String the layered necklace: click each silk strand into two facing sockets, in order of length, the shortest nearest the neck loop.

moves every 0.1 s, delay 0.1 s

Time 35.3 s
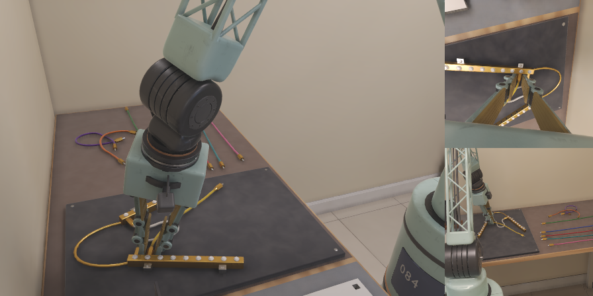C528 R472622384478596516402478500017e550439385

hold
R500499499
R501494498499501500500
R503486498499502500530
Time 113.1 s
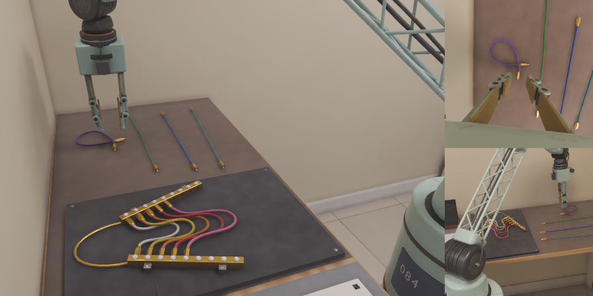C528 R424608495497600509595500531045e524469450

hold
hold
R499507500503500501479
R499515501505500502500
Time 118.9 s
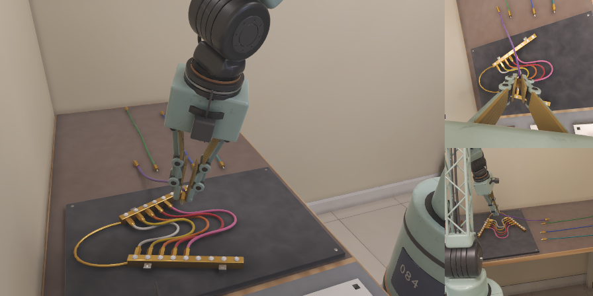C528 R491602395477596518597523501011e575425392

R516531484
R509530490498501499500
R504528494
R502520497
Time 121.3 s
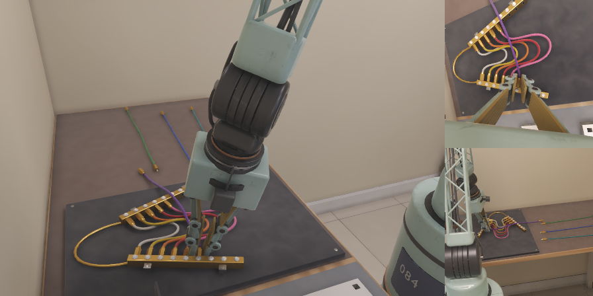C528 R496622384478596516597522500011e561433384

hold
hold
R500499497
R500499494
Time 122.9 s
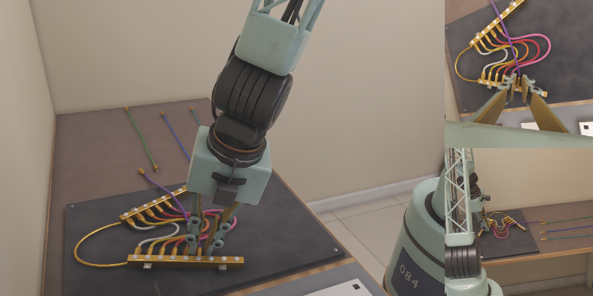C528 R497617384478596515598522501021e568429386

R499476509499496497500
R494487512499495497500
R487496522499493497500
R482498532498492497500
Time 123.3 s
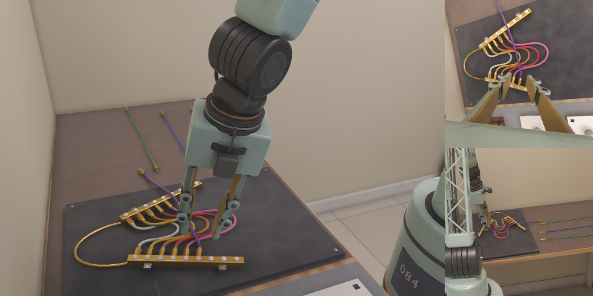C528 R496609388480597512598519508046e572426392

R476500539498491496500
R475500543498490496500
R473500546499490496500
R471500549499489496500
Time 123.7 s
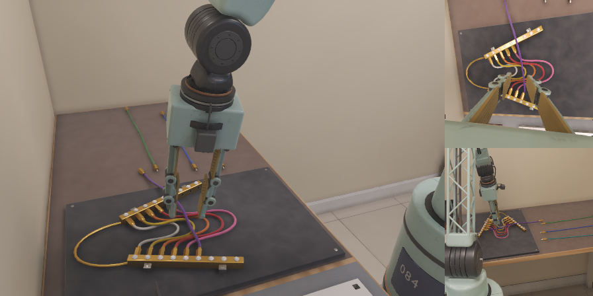C528 R486609404485599506597513520046e565429404

R471500550499489497500
R471501551499489497500
R471500551499489497500
R470501550500489496500
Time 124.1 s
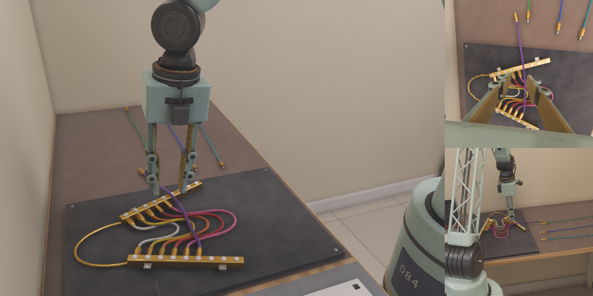C528 R474608424491600500593509534046e556435417

R471500551500489496500
R470501550500489497500
R470501551499489497500
R470501550499489497500
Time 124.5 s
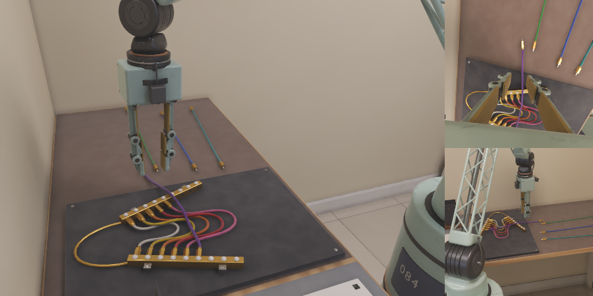C528 R461608444498600496587504549046e545444429

R472501547499489497500
R476501541500491497500
R483501530501493499500
R490501517501496500500
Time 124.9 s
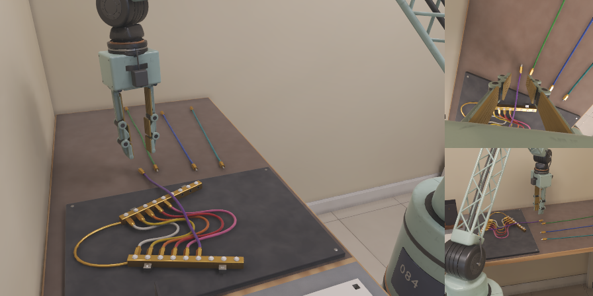C528 R450608462505600493580501561046e536454440

R496500507
hold
hold
hold
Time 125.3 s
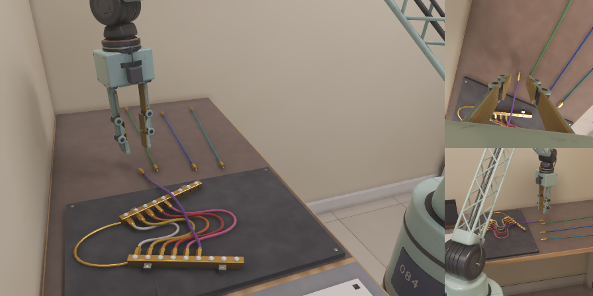C528 R448609465504600494578501563046e535455441

R502505497500500499479
R504513495499501498500
R506524492497502497500
R508530490496502497500
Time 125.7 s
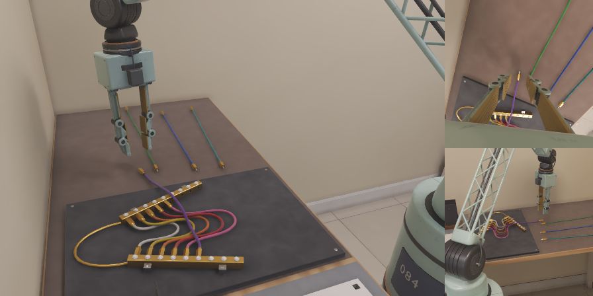C528 R449612464506600493579500562037e533457441

R507529491496501497500
R506523493497501498500
R503517496
R502514498
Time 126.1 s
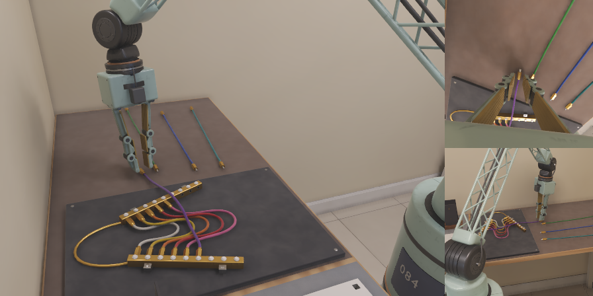C528 R452623461510599488580500560025e528462443

R501508499
hold
hold
hold
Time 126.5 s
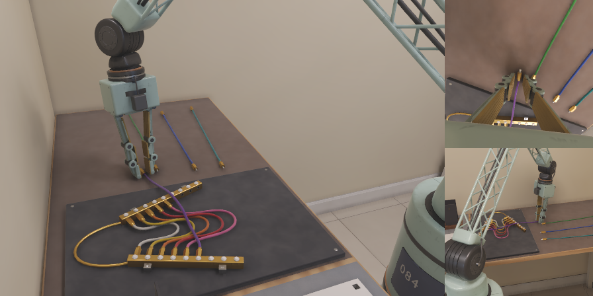C528 R452625460509599488580500560025e528462443

R500501500500500500490
R500501500500500500490
R500501500500500500490
R500501500500500499480
hold
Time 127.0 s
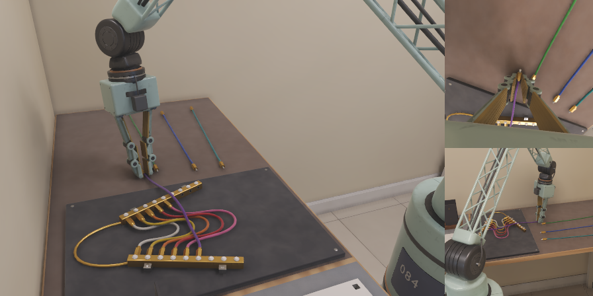C528 R452626460509599488580500560015e527462443

hold
hold
hold
R500496500500499501500
R501489500500498501500
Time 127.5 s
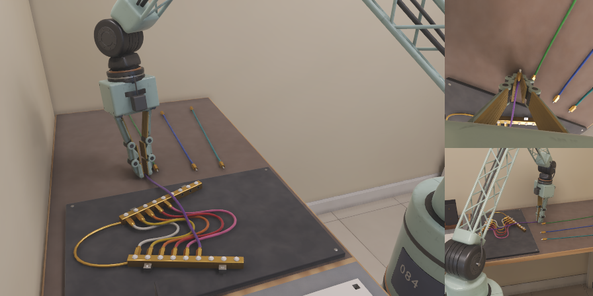C528 R452626460510599488580499560011e527462443

R506482499500496501500
R512480498499495501500
R522481496499493501500
R531482494499492501500
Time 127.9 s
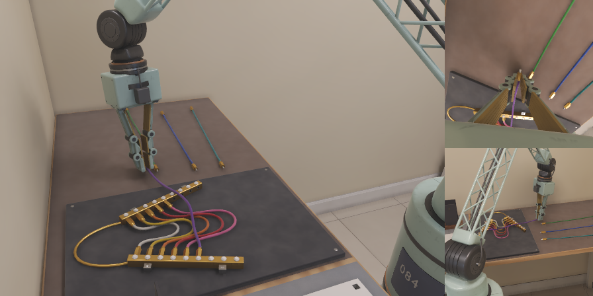C528 R456619460508599488576501565011e534456441

R540482492499491501500
R547480491499490501500
R551479490499489501500
R552478489499489500500
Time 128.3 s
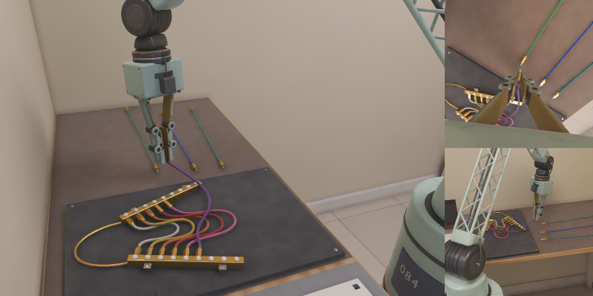C528 R473611457506599489566505575011e549442438

R552479489499489500500
R551479489499489499500
R552479489499489500500
R551478490499489500500
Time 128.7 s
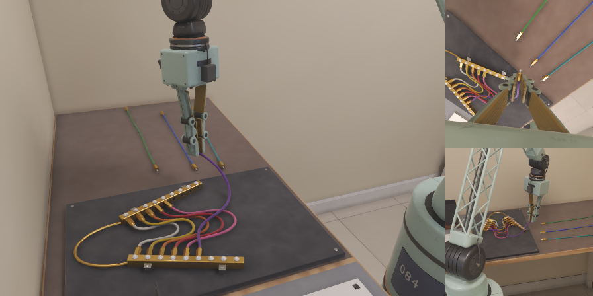C528 R494603453504599489554507584011e568430433

R551479489498489500500
R549481486498487500500
R540486483498488500500
R526492480498493500500
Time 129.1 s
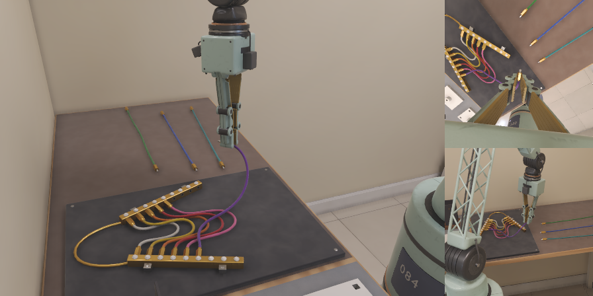C528 R512595449503599488541510591011e582423429

R505503476497501499500
R485513472496508499500
R468520471495513499500
R459523473495514500500
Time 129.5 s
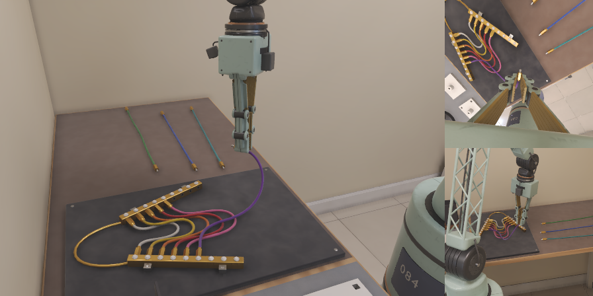C528 R515596438502599486542512590011e582423425

R455525475495513502500
R454525476495512503500
R456525477496513503500
R460523480496513503500
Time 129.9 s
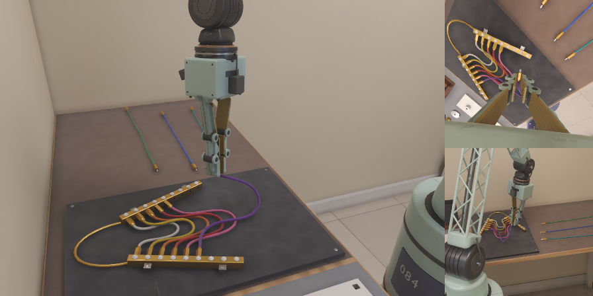C528 R498607428500598480558516580011e564431425

R468522485496513503500
R477523491496512503500
R485520496496510502500
R492514499497507502500
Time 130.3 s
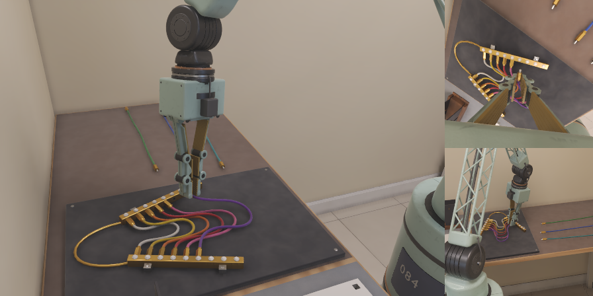C528 R486616421496597477570520569011e554437426

R497507501498505501500
hold
hold
hold
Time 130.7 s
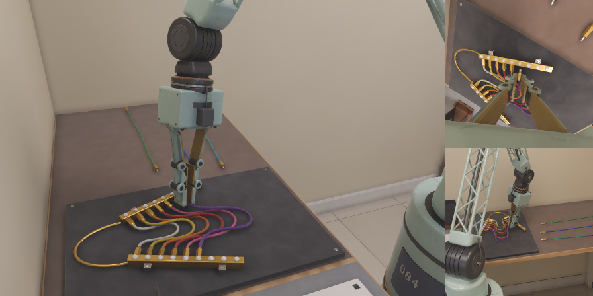C528 R485619422493596474574522564011e553438428

hold
R499504499
R498507499499499500500
R497508500
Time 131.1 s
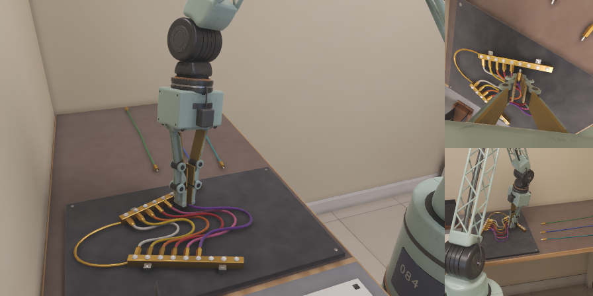C528 R484620421494596474573522564011e551439428

R497505502
R496502503
R496501504
R495500506
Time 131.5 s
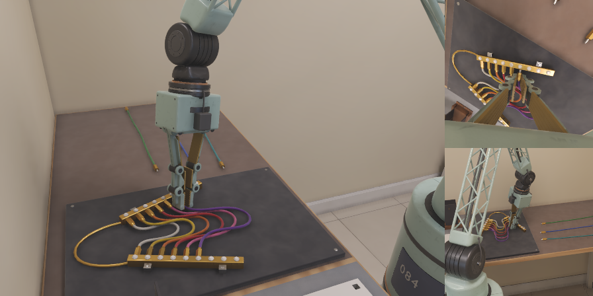C528 R483622422494596474573522564011e549440429

R494500508
R493500509
R492500509
R494500507
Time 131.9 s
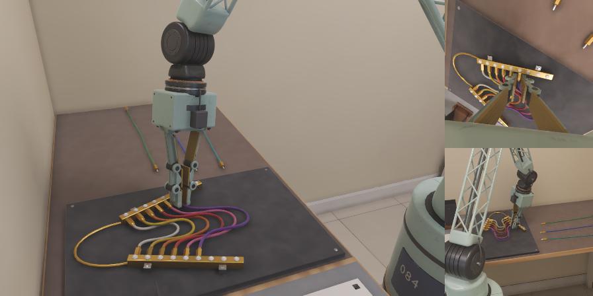C528 R482622424495596473573522565011e548441430

hold
R498500502
R501500499
R501500499
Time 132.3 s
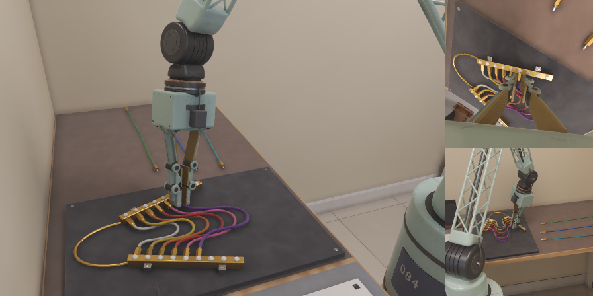C528 R481622424494596473573523565011e549441430

hold
R501499500
hold
hold
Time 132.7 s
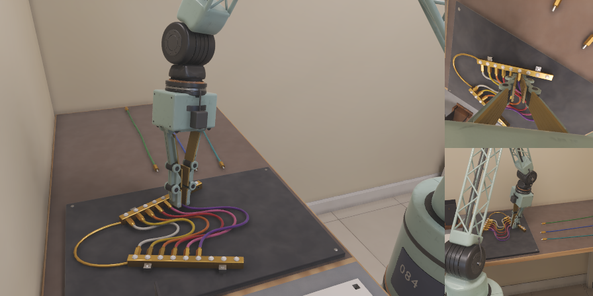C528 R482622424494596474573523565011e549441430

R499500502
R498500503
R499500502
R500500500500500501510
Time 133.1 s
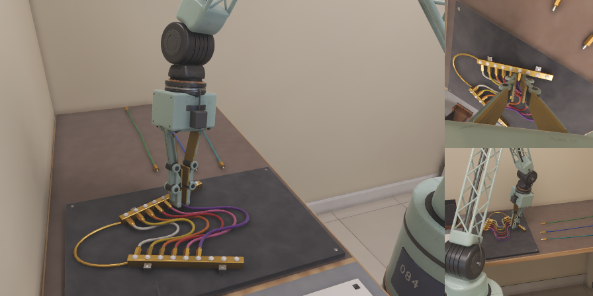C528 R481622424494596473573522565011e548441430

R500500500500501501505
hold
hold
hold
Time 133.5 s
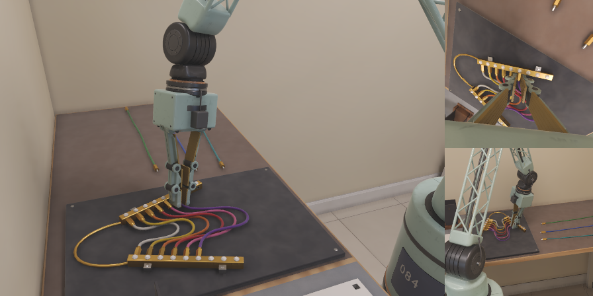C528 R482622424493596473573523564015e549441430

hold
R500499500501500500500
R500494502
R500486504502501499530
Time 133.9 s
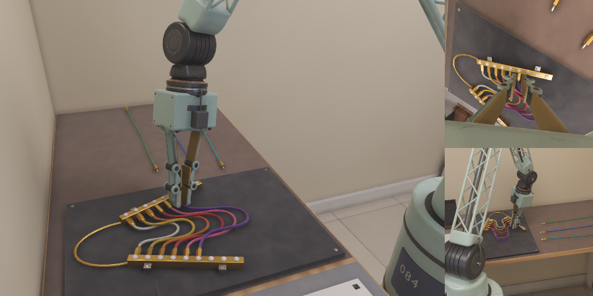C528 R482621424494596474573522564016e549441430

R502475510502503499500
R503470514503504498500
R503475517503504499500
R502485517504504499500
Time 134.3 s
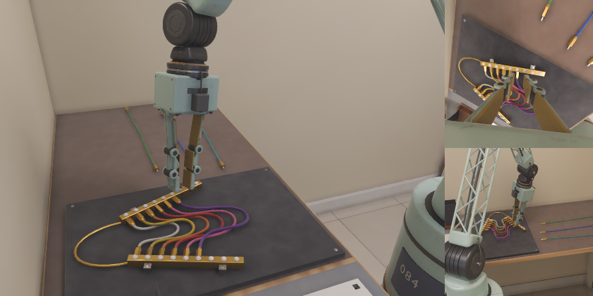C528 R482610430494597477577519561042e558435429

R503494522505505498500
R503496529507508498500
R504498540509510497500
R506498548511512497500
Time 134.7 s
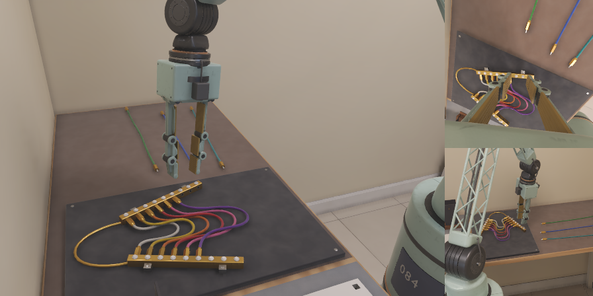C528 R484608441494599486583513554046e560434431

R506500553511512497500
R506500553511512498500
R505500547511510498500
R504499537510508498500
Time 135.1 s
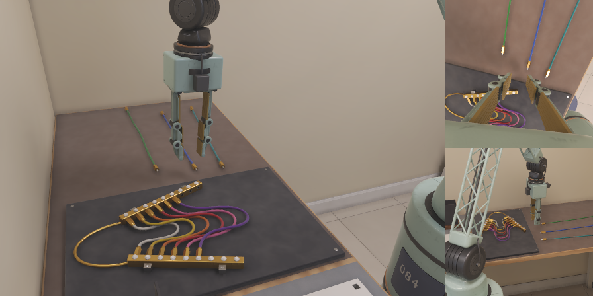C528 R486608462495600499591504541046e561434435

R503500524507506498500
R502500514505503499500
R501500505503501499500
R500500501
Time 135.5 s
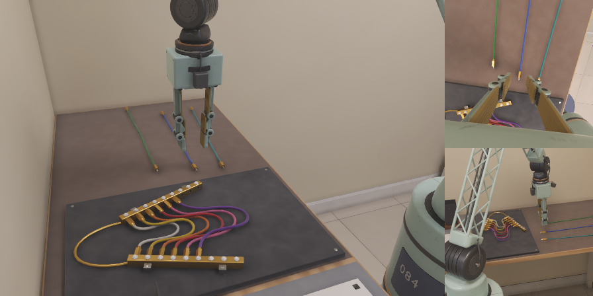C528 R486608469497600506593501536046e561434436

hold
hold
R500506500502500501479
R500514501503500501500
